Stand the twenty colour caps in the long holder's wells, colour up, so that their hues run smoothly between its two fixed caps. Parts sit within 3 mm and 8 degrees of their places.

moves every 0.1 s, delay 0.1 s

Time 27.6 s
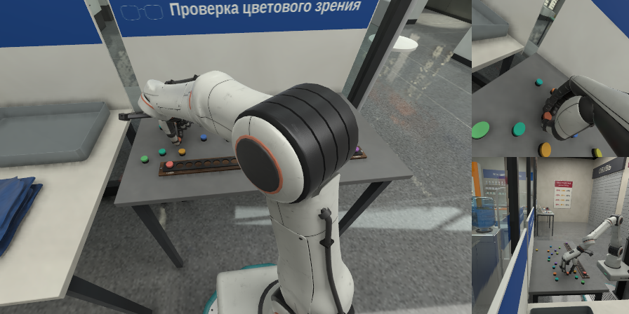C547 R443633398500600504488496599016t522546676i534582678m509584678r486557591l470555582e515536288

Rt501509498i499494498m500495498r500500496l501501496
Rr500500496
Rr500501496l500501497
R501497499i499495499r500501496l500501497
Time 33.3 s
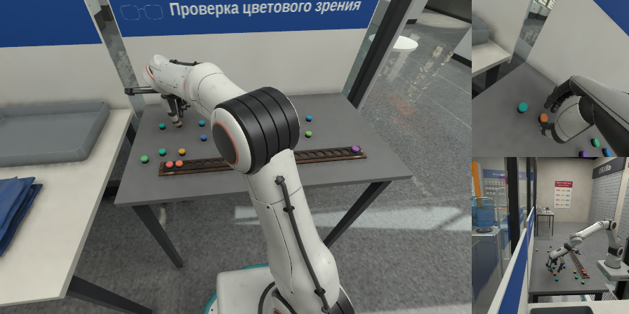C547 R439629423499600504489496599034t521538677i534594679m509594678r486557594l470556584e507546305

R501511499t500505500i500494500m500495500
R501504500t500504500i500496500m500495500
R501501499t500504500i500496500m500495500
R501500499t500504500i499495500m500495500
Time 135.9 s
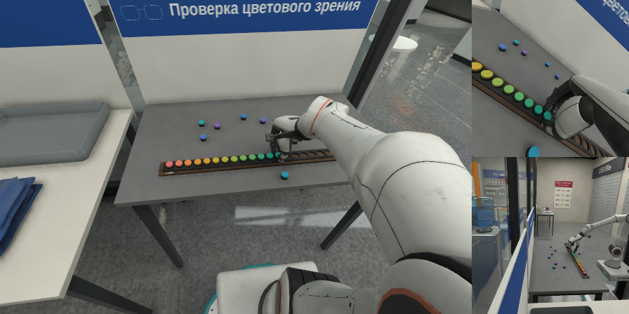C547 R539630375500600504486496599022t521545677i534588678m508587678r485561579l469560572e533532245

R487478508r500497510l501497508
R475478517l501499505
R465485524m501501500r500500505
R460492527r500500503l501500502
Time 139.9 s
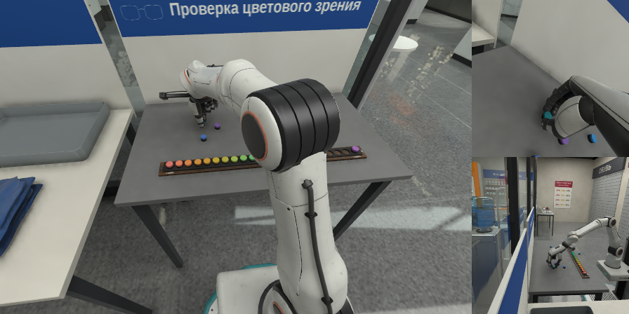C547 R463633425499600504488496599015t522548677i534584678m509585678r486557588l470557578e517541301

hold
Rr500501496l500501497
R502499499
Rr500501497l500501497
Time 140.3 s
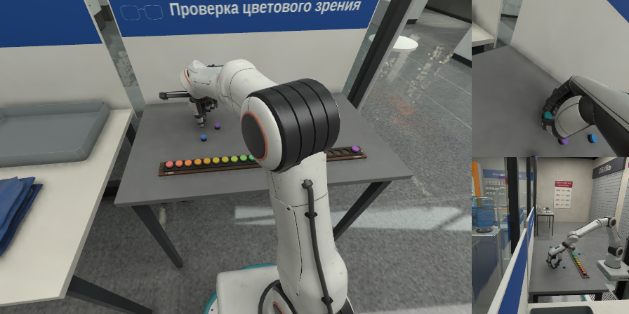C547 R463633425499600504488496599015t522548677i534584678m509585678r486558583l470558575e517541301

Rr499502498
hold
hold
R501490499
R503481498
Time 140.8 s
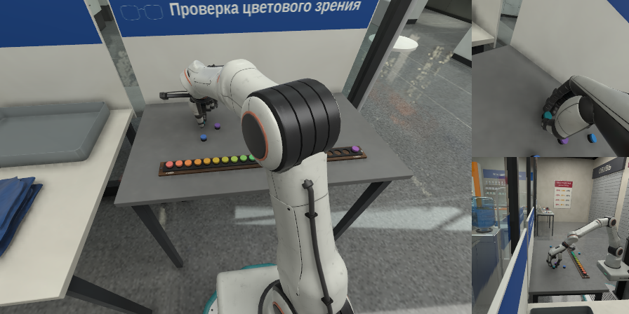C547 R463633425499600504488496599015t522548677i534584678m509585678r485560581l469559573e517541301

R514472491
R528472483t499507498i499496499m500495498r500501499
R539477477t499508498r500501498
R545487473t499509498
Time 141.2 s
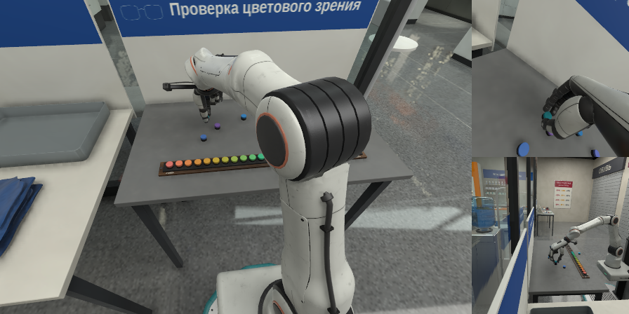C547 R471622420499600505488495599015t521547677i533583678m509585678r485561581l469559573e521537295

R547495472t500510497m500494497
R548498471
R549499471
R548499471
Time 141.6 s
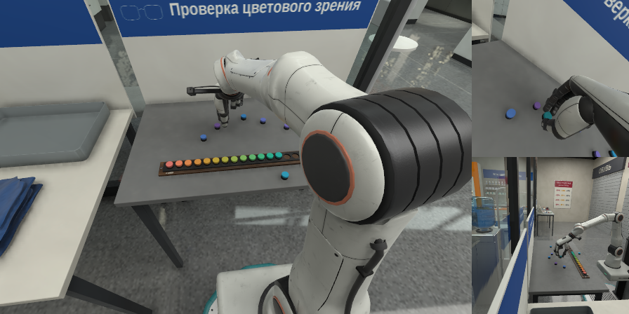C547 R491620409499600505488495599015t521548677i533583678m509585678r486561580l469559572e531532280

R547500471
R548500472
R549500471
R548500471
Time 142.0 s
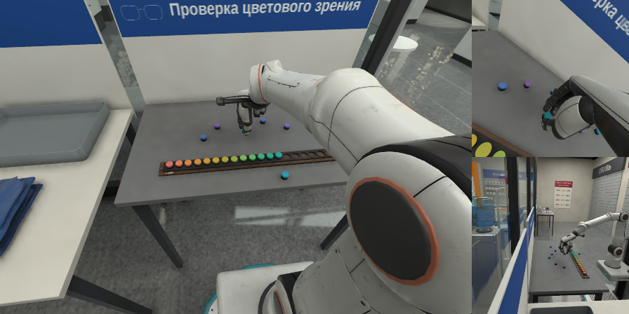C547 R512620397499600505488494599015t521548676i533583678m509585678r486561580l469559572e536530264

R547499472
R547500473
R547502472
R545504473
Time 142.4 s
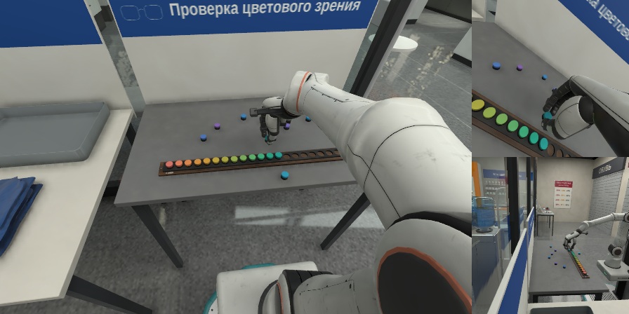C547 R532620385499600505488494599015t521548676i533583678m509585678r486561580l469559572e535531251

R536509478
R527513485
R515515492
R505513497
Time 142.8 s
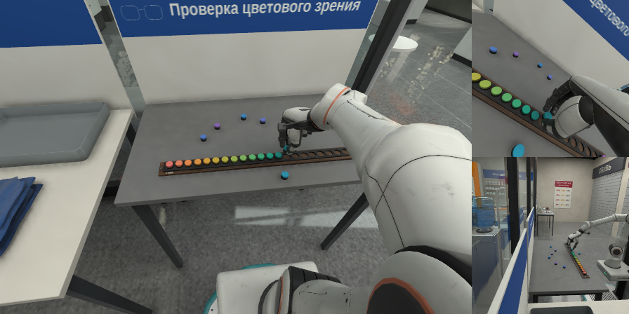C547 R546624377499600505488495599015t521548676i533583678m509585678r486561580l469559572e531532245

R501507499
hold
R501500500
hold
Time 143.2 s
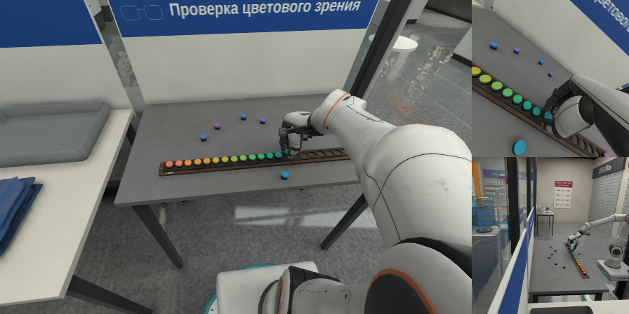C547 R546627376499600504488496599015t521548676i533583678m509585678r486561580l469559572e532532246

hold
R500504500
R500507499
R500508499
R500506500
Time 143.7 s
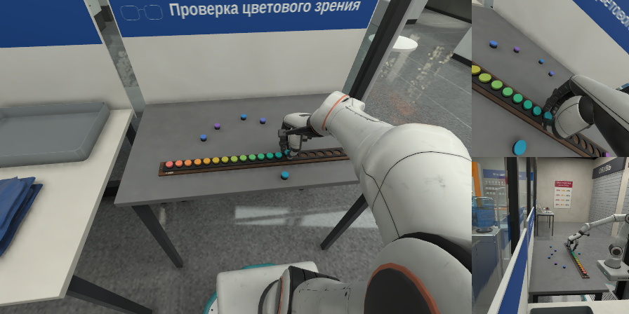C547 R546629376500600504488496599015t521548676i533583678m509585678r486561580l469559572e532532247

hold
hold
hold
hold
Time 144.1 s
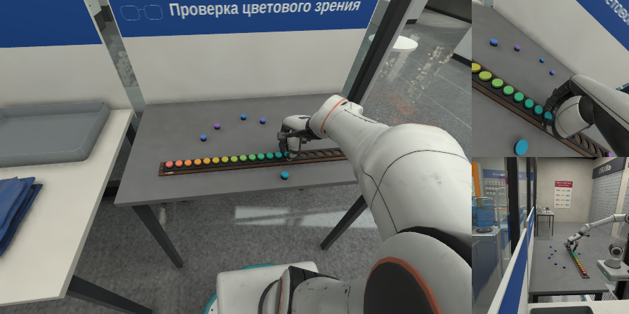C547 R546630376500600504488496599015t521548676i533583678m509585678r486561580l469559572e532532248

hold
R500500500
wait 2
R500500500t500505499i500498499m500497499
R500500500500499500500t499500500i500499500m500499500
Rt500499500i500501500m500501500
R500499500500499500500t500499500i500502500m500502500
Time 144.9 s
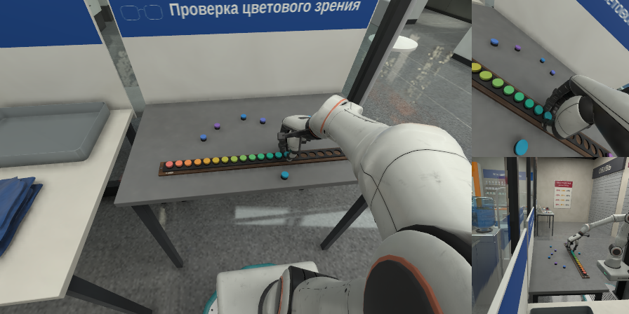C547 R546631376500600504487496599017t521546677i534583678m509585678r486561580l469559572e532532248

R500499500500499500500t500498500i500503500m500503500
R500500500500498500500t500498500i500503500m500503500
Rt500493500i500509500m500507500r500497504l500500503
R500498500r501496505l500498504
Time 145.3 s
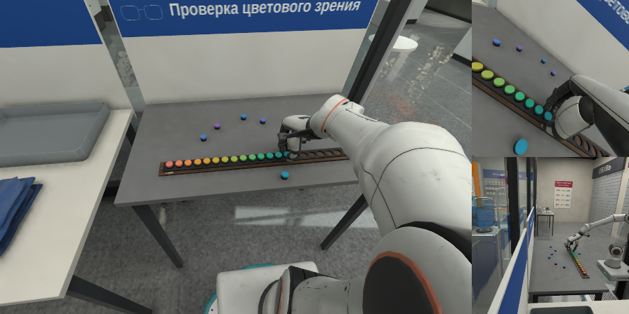C547 R546631376500600504485496599023t521544677i534587678m509589678r486561580l469559572e532531248

R501492499r500498509l501497508
R500486498500499500500r500499506l501498507
R498481494500495501500
R498480489500490500500r500500503l501500502
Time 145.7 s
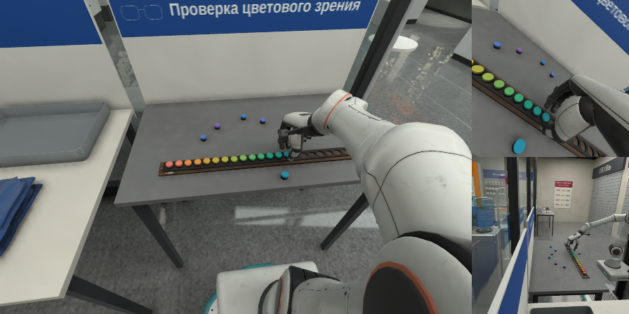C547 R546627376500600504484496599034t521539677i534594678m509594678r486557589l469556581e532532247

R497484485500487500500t501500500r500500503l501500502
R497490483500486501500r500500503l500500502
R496495483499485501500r500500503l500500502
R496497483499485501500
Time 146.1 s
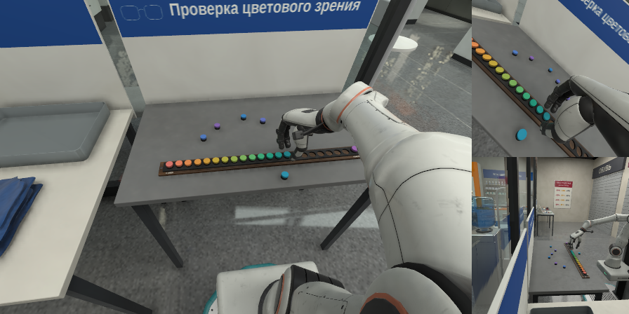C547 R545621369499600505465495593034t521539677i534594678m509594678r486557592l469556584e529533243

R496500483499485501500
R496502482499484500500
R496505482499485500500
R497508483499485501500
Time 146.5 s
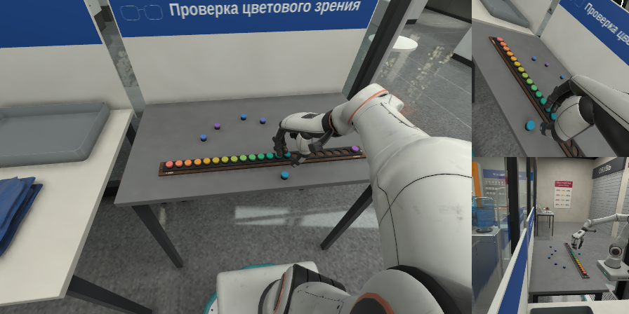C547 R543621362498600505444495583034t521539677i534594678m509594678r486557594l469556584e527533242

R497513485498487501500
R497517488498490501500
R499516493
R500511498499499500500
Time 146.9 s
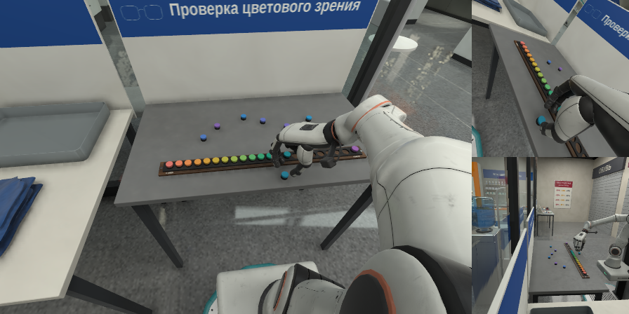C547 R541626356497600504431495572034t521539677i534594678m509594678r486557594l469556584e527533244

R500506499
hold
hold
hold
R500507500t500506500i500495500m500494500
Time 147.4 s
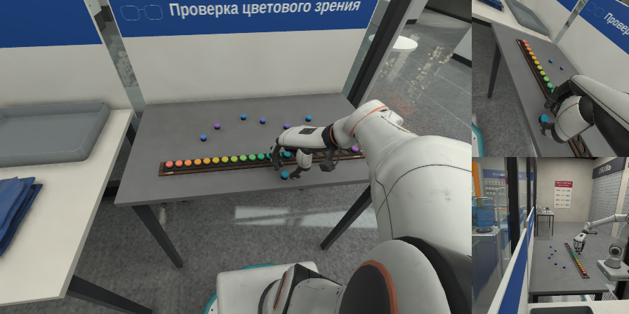C547 R541629356497600503431496572034t521539677i534594678m509594678r486557594l469556584e527532246

R501513499
R501512499t500505500i500495500m500494500
R500506500t500505500i500495500m500494500
R500502500t500505500i500495500m500494500
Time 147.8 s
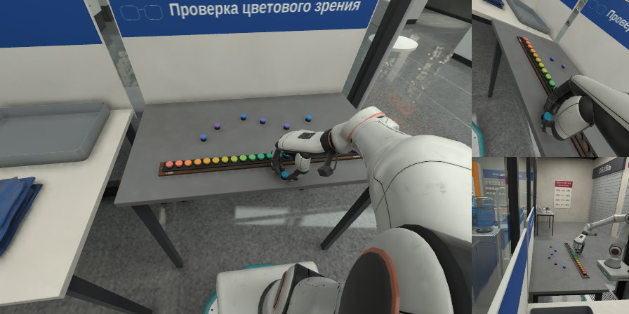C547 R541633355497600503431496572023t522544677i534589678m509588678r486557594l469556584e528532247

Rt500505500i500494500m500494500
Rt499499500i500494500m500499499
Ri500494500
Rt500505498i500499499m500496498
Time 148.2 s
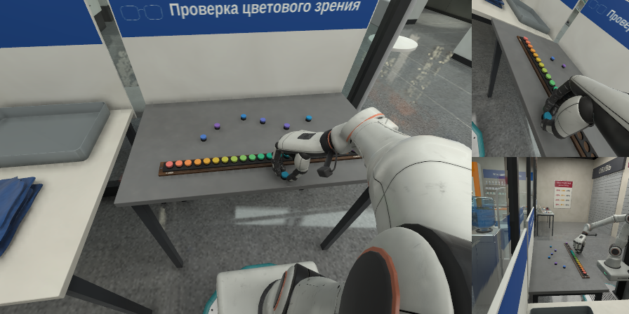C547 R541633355497600503431496572017t522545677i534582679m509585679r486557594l469556584e528532247

Rt501511498i499500499m499494499r500500498l501500498
Rt501512497i499499499r500500496l501501496
Ri499497499r500500496
Rm500494498r500500496l501501496
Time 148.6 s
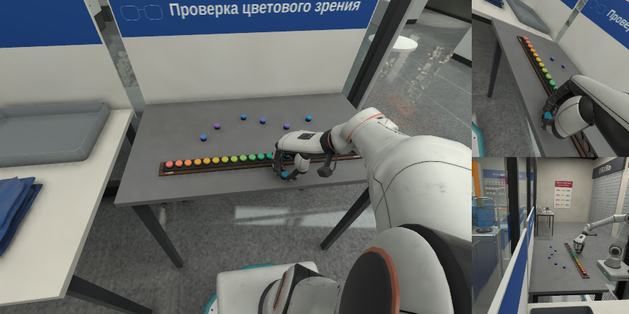C547 R541633355497600503431496572015t522547677i534583678m509584679r486557591l470557582e528532247

Rt500509498i499496499m500493497r500500496l501501497
R500499500r500500496l500501497
R500493500r500501496l500500497
R501486501m500494498r500501496l500501497
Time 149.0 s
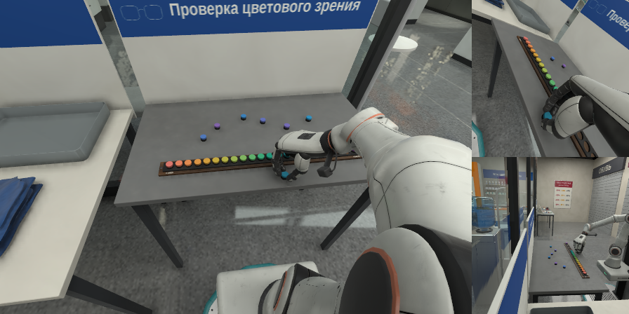C547 R541633355497600503431496572015t522547677i533583678m509584679r486557586l470558578e528532247

R504478506500505500500
R507475511500510500500r499501497l500501497
R508479515500513500500t500510497r499501497
R510486518500515500500t500511497i500496498m500493497r499502498l500501498
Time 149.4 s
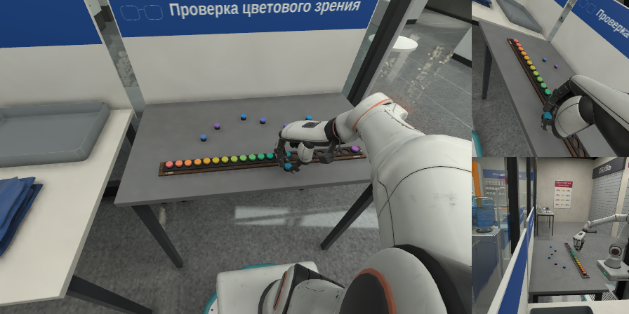C547 R543623359497600504438495579015t522547677i533583678m509584679r486558582l469559574e527533245

R511492519500516500500t500512497i500495498r500502498
R511495518501515500500
R511498518501515499500r500502499
R511500519501516499500m499492497
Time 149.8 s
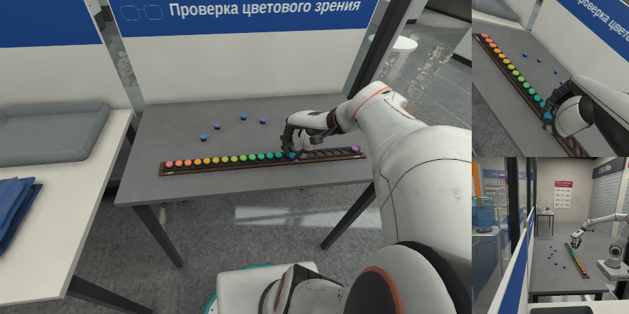C547 R548620367497600503458496591014t522547677i534582678m509584679r486560580l469560573e528532245

R511502519501516499500
R511505517501515499500
R509509515501514499500
R507514513501511499500
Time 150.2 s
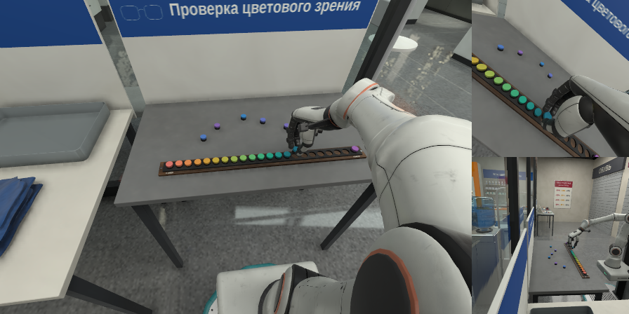C547 R553622375498600503480496598014t522547677i534582678m509584679r486561580l469560573e530532247

R504514508501507499500
R502511502
R501506499
hold
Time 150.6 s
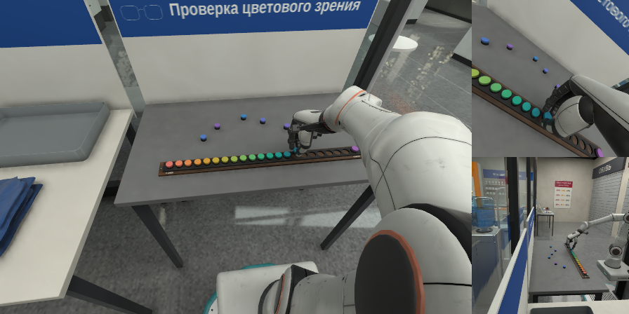C547 R554627378499600504489496599014t522547677i534582678m509584679r486561580l469560573e531531250

hold
R500504500
R500509500
R500509500
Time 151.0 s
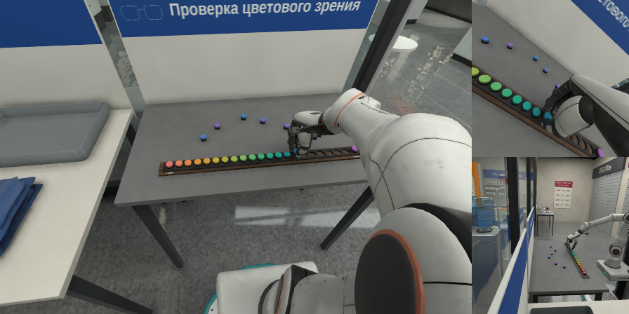C547 R554628378500600504489496599014t522547677i534582678m509584679r486561580l469560573e531531250

R500506499
hold
R500501500
hold
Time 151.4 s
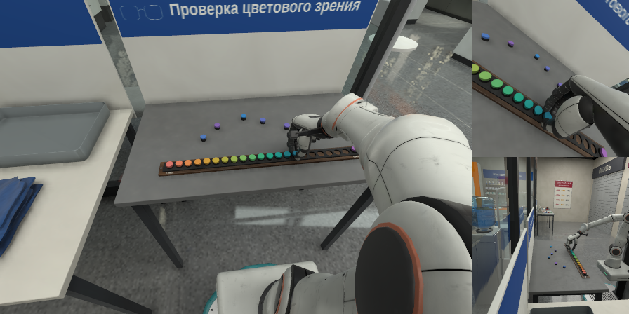C547 R554630378500600504489496599014t522547677i534582678m509584679r486561580l469560573e532531251

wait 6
R500500500500499500500t500510497i499497499m500494497
Rt500504499i500499500m500498499
R500500500500499500500t500499500i500501500m500501500
R500500500500498500500t500499500i500501500m500501500
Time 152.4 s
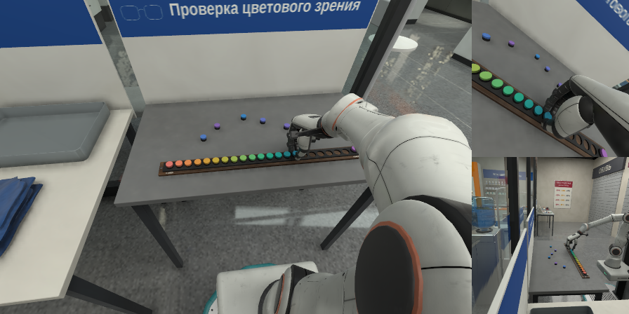C547 R554631378500600504488496599015t522547677i534582678m509584679r486561580l469560573e532531252

Rt500498500i500502500m500502500
R501500500500499501500t500498500i500503500m500503500
R501500499500499500500t500496500i500505500m500506500r500499501l500499501
R500498499500499500500t500493499i500509500m500511499r500496504l501497504
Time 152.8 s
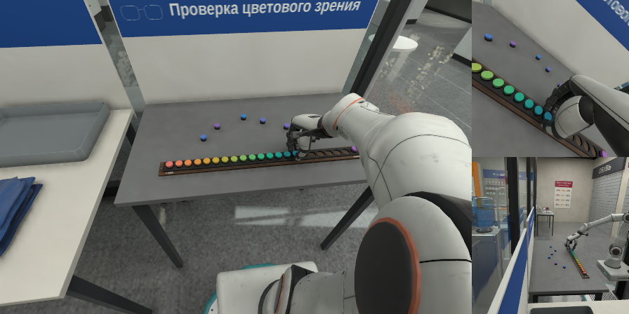C547 R554631378499600504486496599020t522544677i534584678m509586679r486561580l469560573e532531252

R500491500t500495499m500510499r500498505l501496506
R502483503m500504499r500498509l500499506
R508478517m500499500r500499507l500499504
R515477532500501500500i499501500r500499506
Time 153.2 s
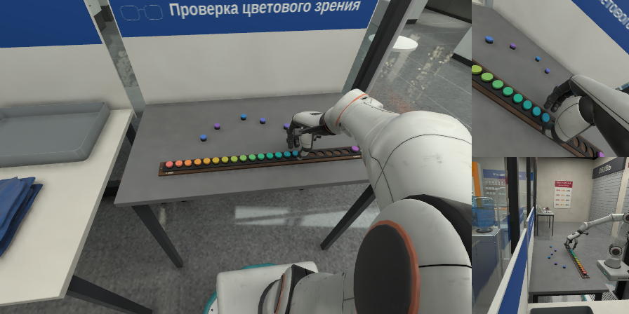C547 R554627378499600505485495599035t522538676i534593678m509597678r486558586l469556578e532531251

R520485544l501500502
R522493548m500499500r500500503l501500502
R523498550t500501500l501500502
R523499550501501500500l500500502
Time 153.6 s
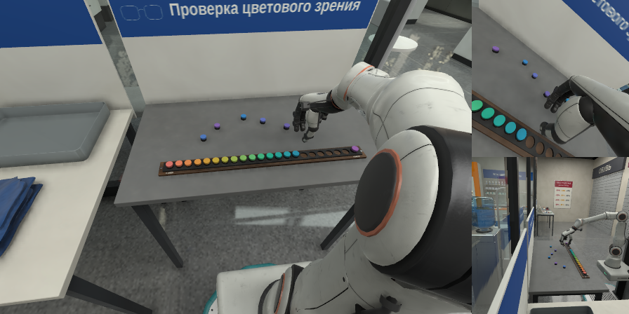C547 R562620395499600503485496599035t522538676i533594678m509595678r486557592l469556582e538530267

R523500550l500500502
R523500549502501499500
R523502549
R522506546
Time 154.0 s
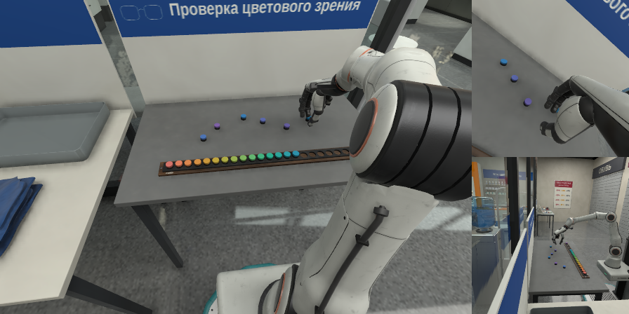C547 R572620417499600502486497599034t522539676i533594678m509594678r486557593l469556584e546535289

R518512537502502500500
R512516526
R506515513
R502512504
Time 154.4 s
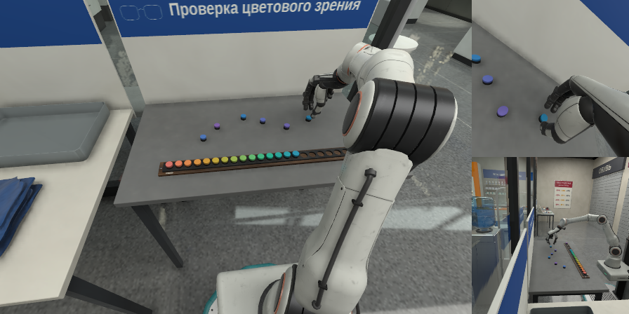C547 R580625433499600502488498599034t522539676i533594678m509594678r486557593l469556584e552543305

R500505499
hold
hold
hold
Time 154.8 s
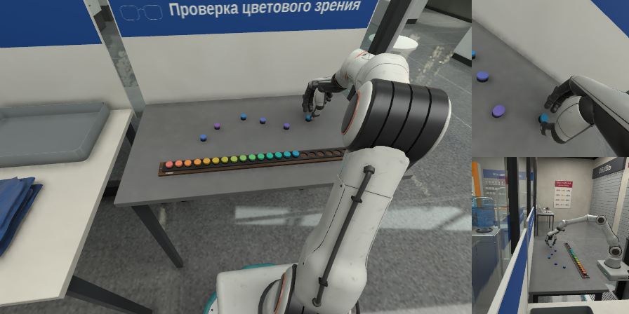C547 R580629435499600504488496599034t522539676i533594678m509594678r486557593l469556584e553543306

hold
hold
R499499499
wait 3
R500506499t500504500i500496500m500495500
R500512499
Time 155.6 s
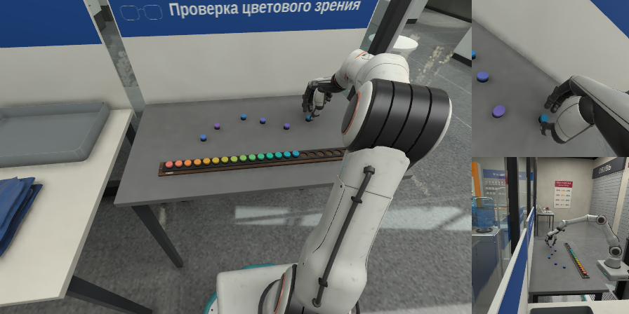C547 R580629435499600504488496599034t522539676i533594678m509594678r486557593l469556584e553543306

R500511499i500496500m500495500
R500504499t499503500i500496500m500495500
R500501498t499503500i500496500m500495500
Rt500503500i500495500m500495500
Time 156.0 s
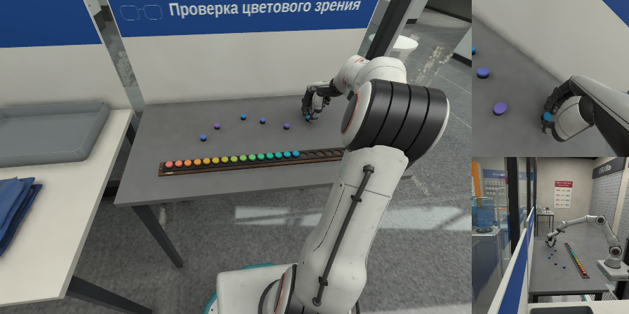C547 R580633435499600504488496599024t522543676i533589678m509588678r486557593l469556584e553544306

Rt500504500i500495500m500495500
Rt500499500i500495500m500500499
Ri500495500m500501500
Rt500503499i500499499m500498499
